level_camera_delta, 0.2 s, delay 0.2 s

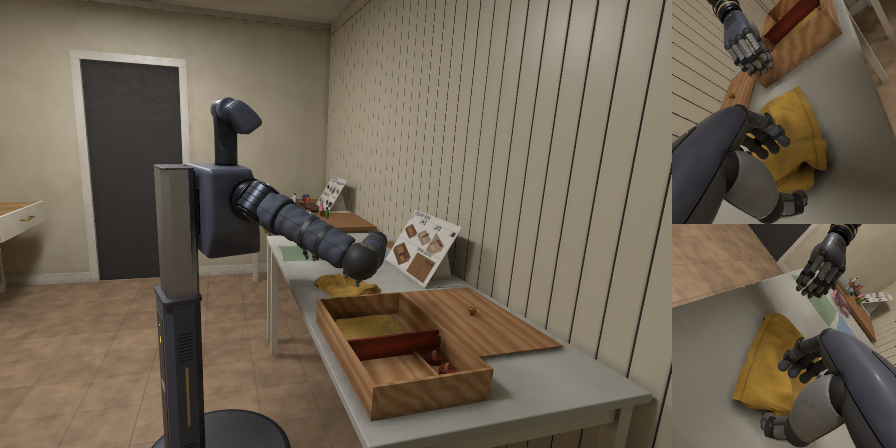R 79 494 1378, 1 98 22, -52 -18 83, 50, tips 15 14 124, 21 79 125, 4 79 125, -12 80 122, -28 82 109. L -88 493 1626, 21 97 -8, -57 19 80, 51, tips 15 -14 124, 21 -80 125, 4 -80 125, -12 -80 122, -27 -82 109. Base. Camera 605, 1 21 98, 100 -4 0

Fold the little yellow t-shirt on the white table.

R494550518488514498499t500500500m500500500r500500500l500501500 L522548475507487511501t501500500i500500500m500499500r500500500l500500500 B500500500
